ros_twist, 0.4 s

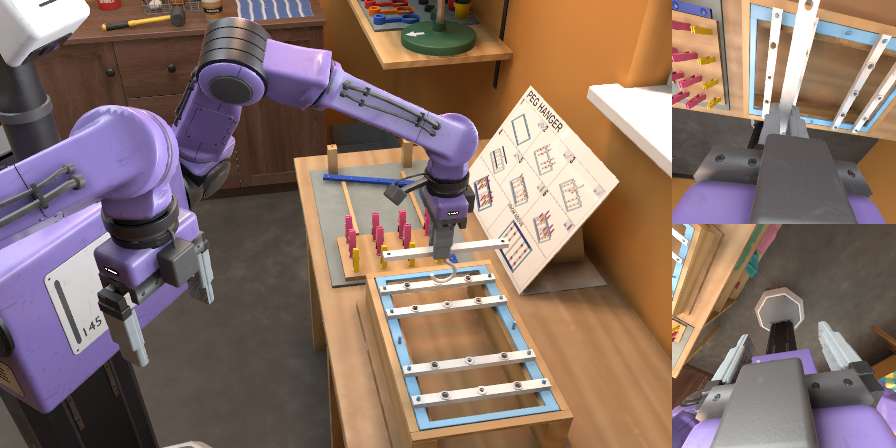R 345 -97 424, 0 0 -100, 0 -100 0, 94. L 470 384 230, 0 1 -100, 62 -78 -1, 15. Base. Camera 752 -411 910, -42 68 -60, 86 51 -2

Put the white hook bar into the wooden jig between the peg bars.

right_twist: {linear: {x: 0.000, y: -0.001, z: 0.000}, angular: {x: 0.00, y: 0.00, z: 0.00}}
right_gripper: {position: 0.094}
left_twist: {linear: {x: 0.092, y: -0.109, z: -0.136}, angular: {x: 0.00, y: 0.00, z: 0.00}}
left_gripper: {position: 0.009}
cmd_vel: {linear: {x: 0.000, y: 0.000}, angular: {z: 0.000}}
